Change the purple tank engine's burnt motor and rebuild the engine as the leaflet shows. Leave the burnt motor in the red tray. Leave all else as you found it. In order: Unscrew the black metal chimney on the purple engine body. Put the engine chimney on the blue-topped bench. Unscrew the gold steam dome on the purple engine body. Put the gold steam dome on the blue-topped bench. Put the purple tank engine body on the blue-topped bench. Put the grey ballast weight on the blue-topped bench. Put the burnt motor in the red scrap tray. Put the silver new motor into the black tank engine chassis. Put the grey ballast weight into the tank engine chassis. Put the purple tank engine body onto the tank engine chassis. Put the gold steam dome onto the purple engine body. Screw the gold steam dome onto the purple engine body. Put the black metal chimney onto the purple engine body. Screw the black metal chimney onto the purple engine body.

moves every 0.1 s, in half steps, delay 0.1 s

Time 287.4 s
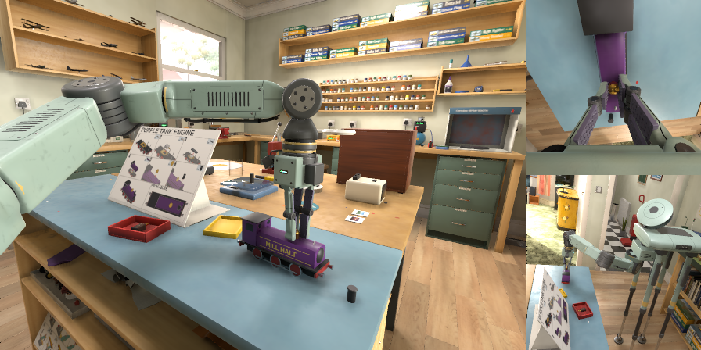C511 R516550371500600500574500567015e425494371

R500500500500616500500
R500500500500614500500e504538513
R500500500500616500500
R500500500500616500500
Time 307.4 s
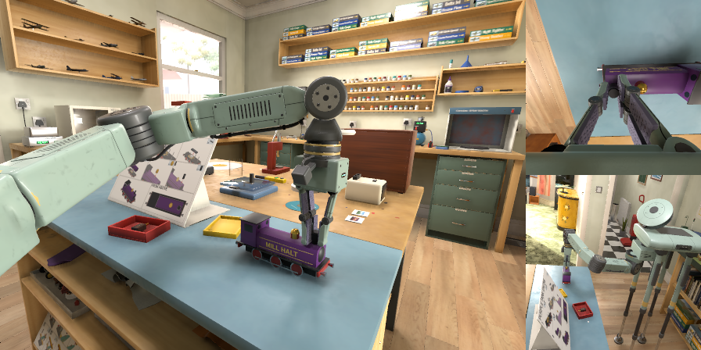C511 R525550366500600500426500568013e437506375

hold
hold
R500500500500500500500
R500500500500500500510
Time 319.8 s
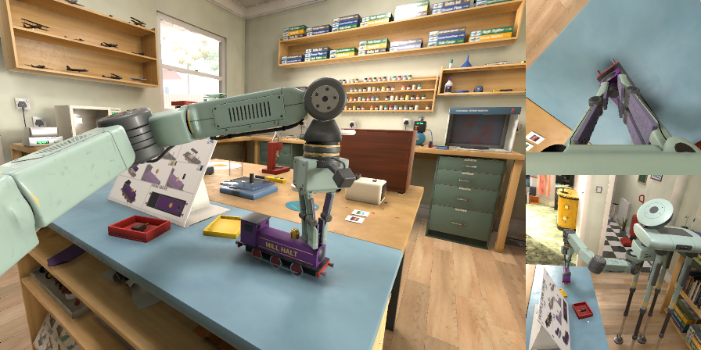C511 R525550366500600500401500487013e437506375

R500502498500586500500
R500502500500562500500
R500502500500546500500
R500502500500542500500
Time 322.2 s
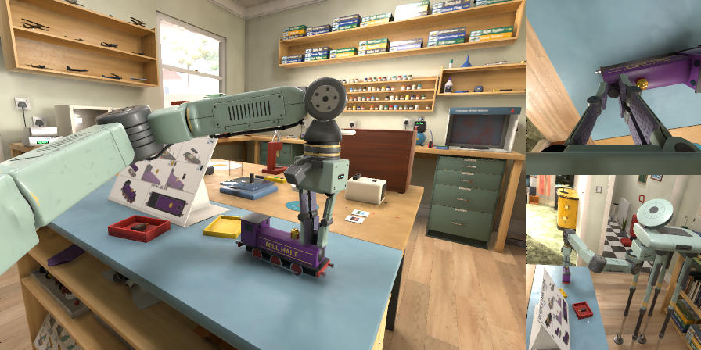C511 R525550365500600500432500573020e436505375

hold
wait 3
R500490500
R500476502500500500540
R498460500500496498540
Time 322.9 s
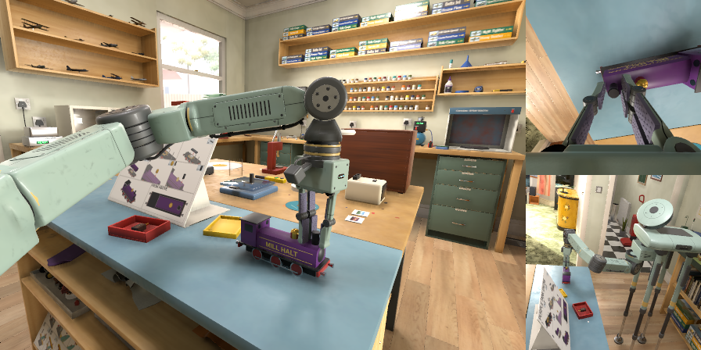C511 R525550366500600500432500573026e436505375

R496454499501488496540
R488460500502472488540
R479470502503454482540
R473478501501440476540
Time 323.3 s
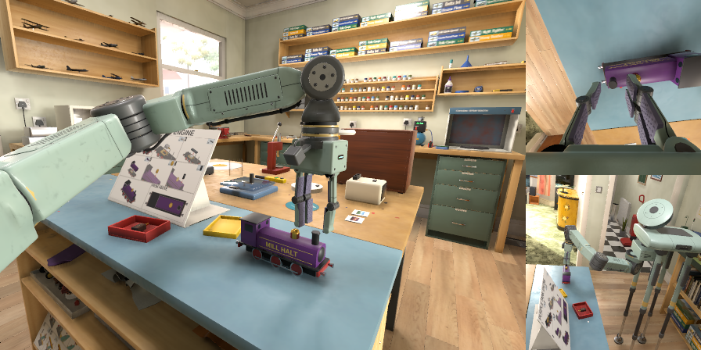C511 R524541366504600501426502567045e434501374

R471480501499434471536
R469482502496430471500
R469482502492430470500
R469482500488432467500e414498481
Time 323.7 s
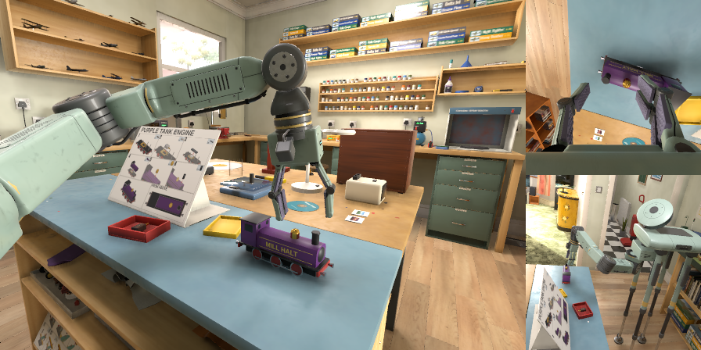C511 R518537366521598507406518528081e418499372

R469484500486434467500
R469484500484434466500
R469486502480436466500
R469486502476438465500
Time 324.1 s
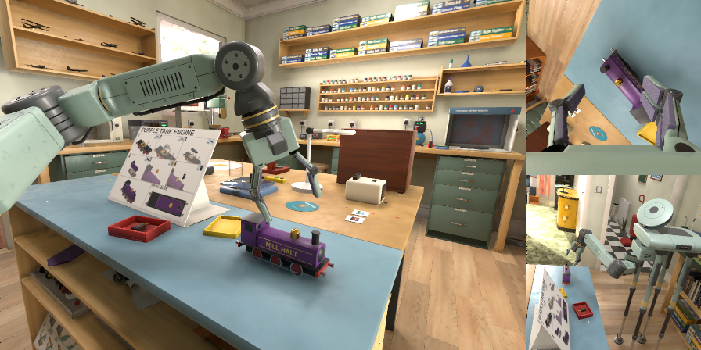C511 R512534366539591513411540479090e401499368

R469486500475440462500
R469486500471442462500
R469486500467444461500
R469486502465446461500
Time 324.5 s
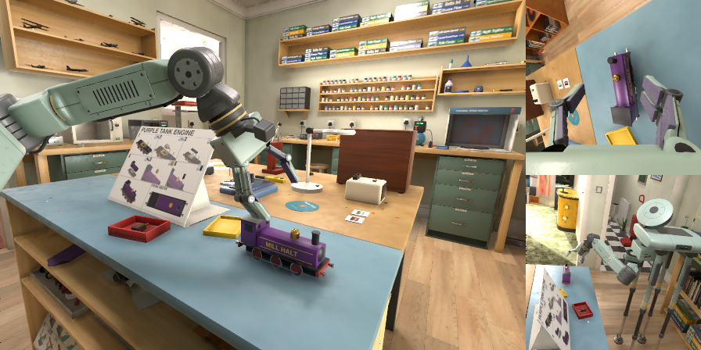C511 R505531366555581518443553437090e384505362

R469486500463448460500
R469486502463450460500
R471488501463456462500
R475490501466464467500
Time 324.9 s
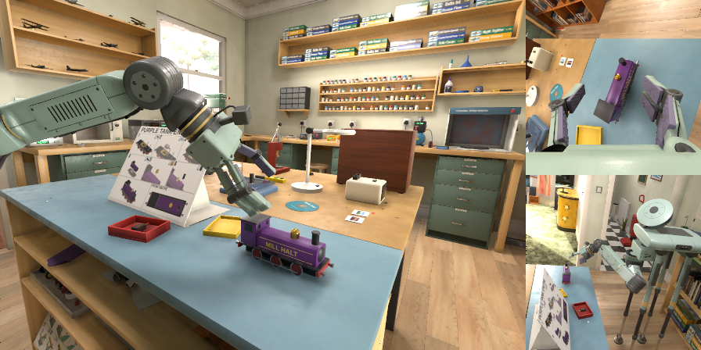C511 R498527366571567523492540409090e368516352

R482492500473472472500
R488494500481482482500
R492498500488488489500
R496500501493494495500
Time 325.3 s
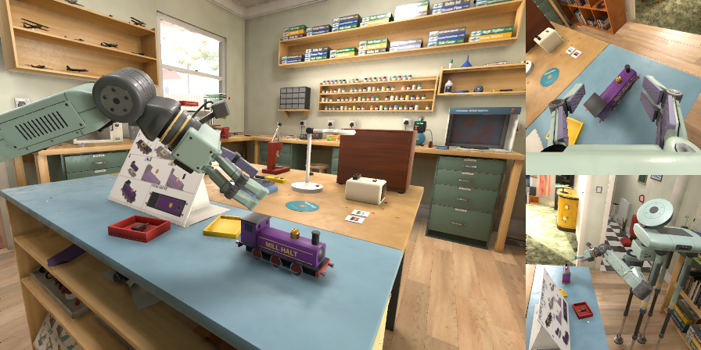C511 R495526366577559525513524404090e363522348

R498500500496498497500
hold
R500500500
hold
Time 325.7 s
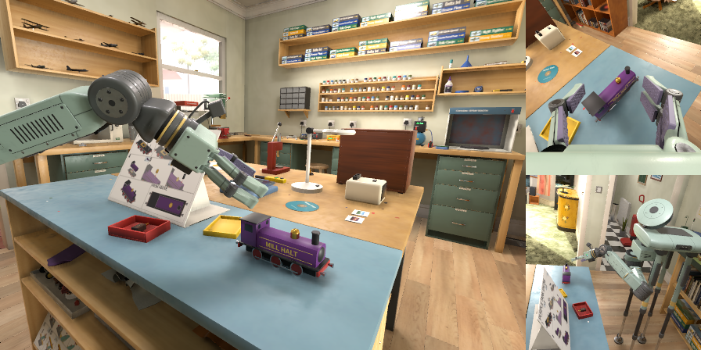C511 R494526366578557525516520403090e362523347

hold
hold
hold
hold
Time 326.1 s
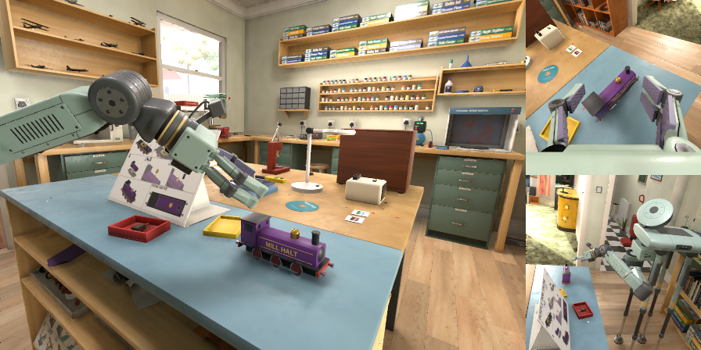C511 R494526366578558525516520403090e362523347

hold
hold
hold
hold
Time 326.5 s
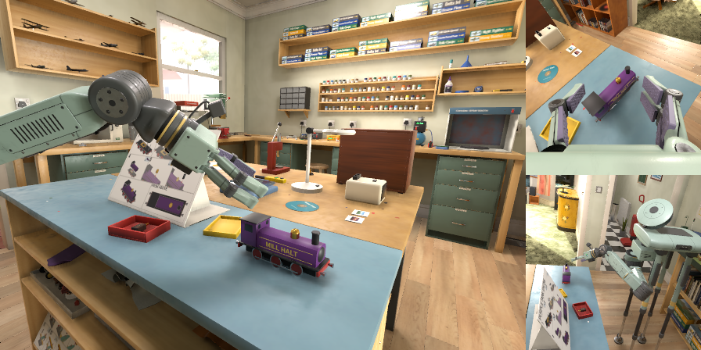C511 R494526366578558525516520403090e362523347

done
